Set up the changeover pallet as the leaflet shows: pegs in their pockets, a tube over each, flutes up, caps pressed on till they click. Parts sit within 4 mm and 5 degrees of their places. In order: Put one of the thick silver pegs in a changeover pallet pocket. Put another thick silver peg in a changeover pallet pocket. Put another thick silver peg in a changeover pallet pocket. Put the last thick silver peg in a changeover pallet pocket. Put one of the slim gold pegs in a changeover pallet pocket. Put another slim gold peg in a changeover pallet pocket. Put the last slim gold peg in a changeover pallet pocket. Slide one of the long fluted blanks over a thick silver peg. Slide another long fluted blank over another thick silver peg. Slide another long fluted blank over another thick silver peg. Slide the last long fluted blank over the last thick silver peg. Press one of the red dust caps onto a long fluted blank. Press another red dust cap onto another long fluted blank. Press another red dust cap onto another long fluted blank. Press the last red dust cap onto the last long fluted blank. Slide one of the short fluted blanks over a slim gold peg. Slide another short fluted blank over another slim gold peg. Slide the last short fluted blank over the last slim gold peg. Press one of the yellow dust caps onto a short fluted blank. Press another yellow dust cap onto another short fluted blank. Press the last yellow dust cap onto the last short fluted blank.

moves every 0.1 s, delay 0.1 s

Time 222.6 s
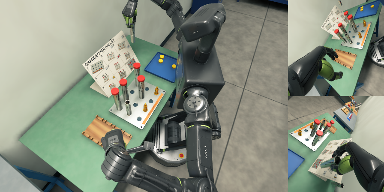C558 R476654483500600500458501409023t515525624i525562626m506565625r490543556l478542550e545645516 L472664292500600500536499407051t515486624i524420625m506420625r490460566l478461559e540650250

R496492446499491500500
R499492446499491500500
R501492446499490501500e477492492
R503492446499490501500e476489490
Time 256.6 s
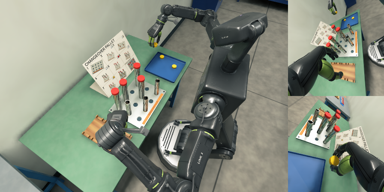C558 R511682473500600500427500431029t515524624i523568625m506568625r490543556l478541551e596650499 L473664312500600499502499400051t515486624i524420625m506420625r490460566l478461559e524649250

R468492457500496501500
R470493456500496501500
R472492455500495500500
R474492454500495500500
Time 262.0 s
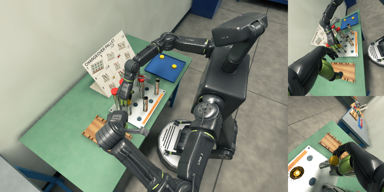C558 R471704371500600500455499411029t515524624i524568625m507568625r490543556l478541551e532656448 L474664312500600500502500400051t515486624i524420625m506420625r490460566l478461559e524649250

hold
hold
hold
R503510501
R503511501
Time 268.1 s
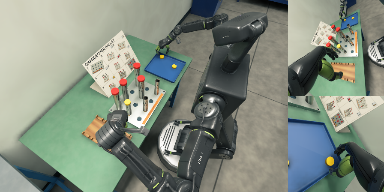C558 R535732510500600500401500486054t515512624i523581625m507581626r490540566l478539560e625656497 L474664312500600500502500400051t515486624i524420625m506420625r490460566l478461559e524649250

hold
R499499499
hold
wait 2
R500508499t500505500i500495500m500495500
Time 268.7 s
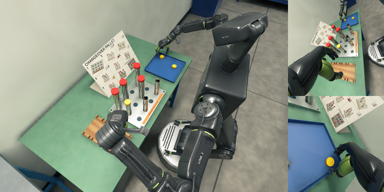C558 R534732510500600500401500486054t515512624i523581625m507581626r490540566l478539560e625656497 L474664312500600500502500400051t515486624i524420625m506420625r490460566l478461559e524649250

R500517498e493502502
R501520498t500505500i500495500m500495500e491502502
R500516500t500504500i500495500m500495500
R501510500t500504500m500494500
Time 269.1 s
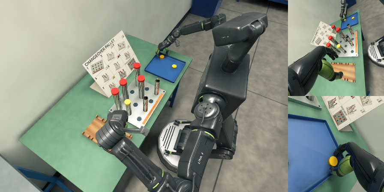C558 R534740510500600500401500486043t515517624i523576625m506575626r490540566l478539560e622657498 L474664312500600500502500400051t515486624i524420625m506420625r490460566l478461559e524649250

Rt500504500i500496500m500494500
R501499500t500504500i500496500m500494500
Rt500504500i500496500m500494500
Rt500504500i500496500m500497500
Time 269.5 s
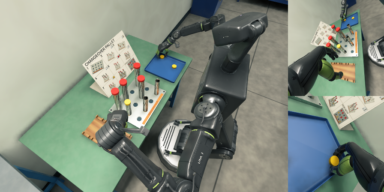C558 R534741510500600500401500486034t515521624i523570625m506569626r490540566l478539560e621658498 L474664312500600500502500400051t515486624i524420625m506420625r490460566l478461559e524649250

Rt500499500i500496500m500500499
Rt500501500i500501500m500498499
Rt501513498i500496499m500492498r500500498l501500499
Rt502524494i499492498m499488496r500500497l501500497
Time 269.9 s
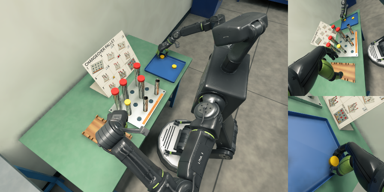C558 R534741510500600500401500486033t515521625i523569625m507568626r490540566l479539559e621658498 L474664312500600500502500400051t515486624i524420625m506420625r490460566l478461559e524649250

Rt502528492i499488497m499487495
Rm499486495r500500497
Rt502526492i499487496m500485494r500500497l500500498
R501497499t502527491i498486496m500484494l500500498
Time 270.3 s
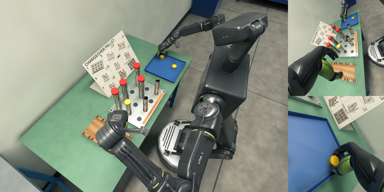C558 R534741510500600500401500486029t516523624i524568625m506567626r490540562l479540556e621658498 L474664312500600500502500400051t515486624i524420625m506420625r490460566l478461559e524649250

R501485499r500500497l500501498
R500470500r500500497l501501498
R500457500
R501448499m499485494r500501498l500501498
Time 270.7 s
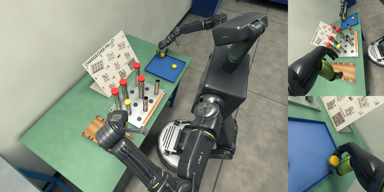C558 R534730510500600500401500486029t516523624i524568625m506567626r490540559l479541554e625655497 L474664312500600499502499400051t515486624i524420625m506420625r490460566l478461559e524649250

R501445499t501529491m499484494r500501498l500500498
R500445499t501530490i498486496l500500498
R498445497r500501499l500501498
R495447492499499500500
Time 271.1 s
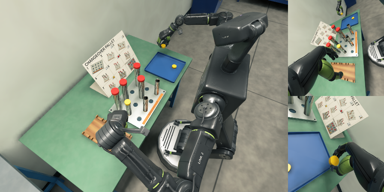C558 R534706509500600500401500486029t515523624i523568625m506567626r490541557l479541551e630651496 L474664312500600500502500400051t515486624i524420625m506420625r490460566l478461559e524649250

R490450484499497500500
R486456475500496500500r499501499
R481465466500495500500
R477474460500494500500
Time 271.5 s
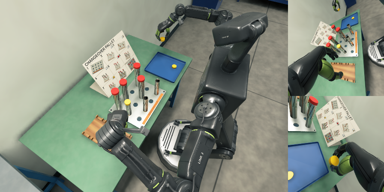C558 R528687499499600500402499481029t515523624i523568625m506567626r490542556l478542551e625650497 L474664312500600499502499400051t515486624i524420625m506420625r490460566l478461559e524649250

R475483456500493499500e472494505 Le500501500
R474489454499493500500
R474492453499494500500
R475493452500493500500
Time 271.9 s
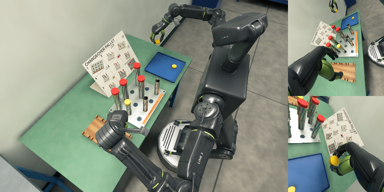C558 R516682479500600500404500471029t515523624i523568625m506567626r490542556l478542551e612648499 L474664312500600499502499400051t515486624i524420625m506420625r490460566l478461559e524650250

R477492452500493501500
R479492451500493501500
R482492450500493500500e463490496
R483492450499493500500
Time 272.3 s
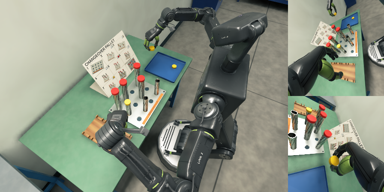C558 R506679458501600500408501461029t515523624i523568625m506567626r490542556l478542551e595645499 L474664312500600500502500400051t515486624i524420625m506420625r490460566l478461559e524649250

R486492450499494501500
R488492448500493501500
R490491447500493501500
R492492448499493500500e464488485
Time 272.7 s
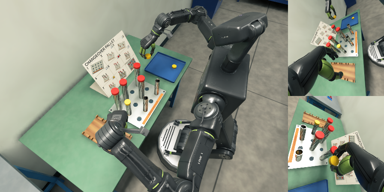C558 R500675435500600500412500452029t515523624i523568625m506567626r490542556l478542551e579642494 L473664312500600500502500400051t515486624i524420625m506420625r490460566l478461559e524649250

R495493448499493500500e464488482
R497492448500493500500
R499492447500493501500
R500492447499494501500
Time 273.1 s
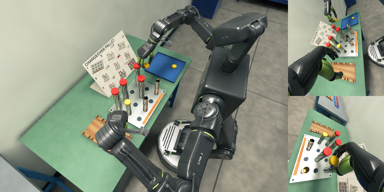C558 R498672411500600500418500443029t515523624i523568625m506567626r490542556l478542551e563637485 L473664312500600500502500400051t515486624i524420625m506420625r490460566l478461559e524649250

R500495447499494500500
R500499448500493500500e468492471
R501511451500493501500e471496471
R501523457499495501500
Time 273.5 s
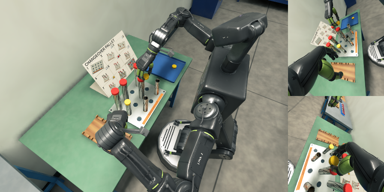C558 R497673388500600500424500435029t515523624i523568625m506567626r490542556l478542551e549634473 L473664312500600500502500400051t515486624i524420625m506420625r490460566l478461559e524649250

R502536469499496500500
R502544481
R502540491
R502530498
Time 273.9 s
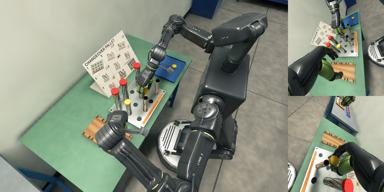C558 R497691378501600500427500432029t515523624i523568625m506567626r490542556l478542551e543643467 L473664312500600500502500400051t515486624i524420625m506420625r490460566l478461559e524649250

R502516500500499501500
hold
hold
R502499500
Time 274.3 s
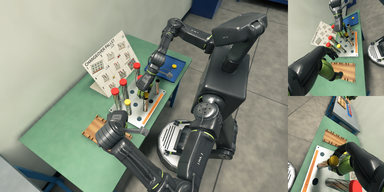C558 R497695378500600500427500432029t515523624i523568625m506567626r490542556l478542551e542646467 L474664312500600500502500400051t515486624i524420625m506420625r490460566l478461559e524649250

hold
R501501501
R501503501
R501504501
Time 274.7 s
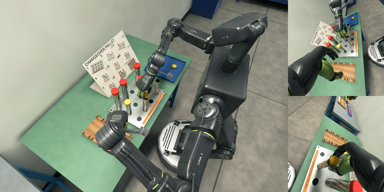C558 R497696378500600500427500432029t515523624i523568625m506567626r490542556l478542551e542646467 L473664312500600500502500400051t515486624i524420625m506420625r490460566l478461559e524649250

R501504500
R502504500
R502504500
R501504500
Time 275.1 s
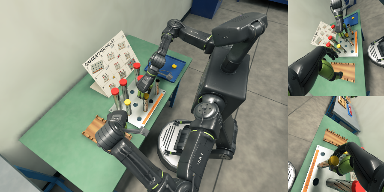C558 R497698378500600500427500432029t515523624i523568625m506567626r490542556l478542551e542648467 L473664312500600500502500400051t515486624i524420625m506420625r490460566l478461559e524649250

R501504501
R502504501
R502504501e499498498
R501504500e499499499
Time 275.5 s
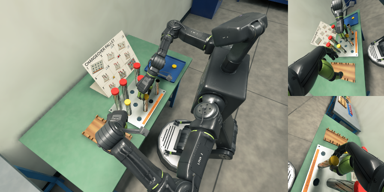C558 R497701378500600500427500432029t515523624i523568625m506567626r490542556l478542551e542648467 L473664312500600500502500400051t515486624i524420625m506420625r490460566l478461559e524649250

R501503500
R502504500
R502504501
R501504501
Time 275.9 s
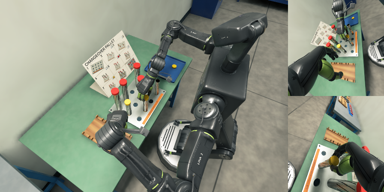C558 R497703378500600500427500432029t515523624i523568625m506567626r490542556l478542551e542649467 L473664312500600500502500400051t515486624i524420625m506420625r490460566l478461559e524649250

R501504501
R502502500
hold
hold
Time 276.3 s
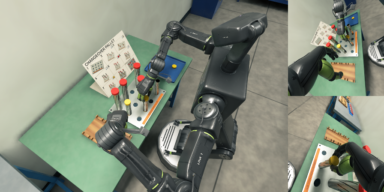C558 R497704378500600500427500432029t515523624i523568625m506567626r490542556l478542551e542650467 L473664312500600500502500400051t515486624i524420625m506420625r490460566l478461559e524649250

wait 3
R502499501
Rt501529490i498485496m500483493r500501500
R502499501
hold
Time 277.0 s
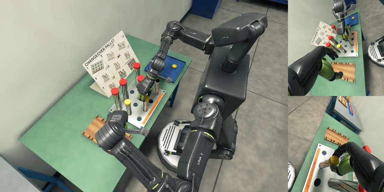C558 R497704378500600500427500432029t514523624i523568625m506567626r490542556l478542551e542650467 L473664312500600500502500400051t515486624i524420625m506420625r490460566l478461559e524649250

hold
R502502501
R502506501
R502508501
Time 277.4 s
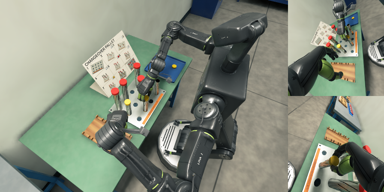C558 R497704378499600500427499432029t514523624i523568625m506567626r490543556l478542551e542651467 L474664312500600500502500400051t515486624i524420625m506420625r490460566l478461559e524649250

R502510501
R502510502
hold
Rt504530490i498487496m500485494
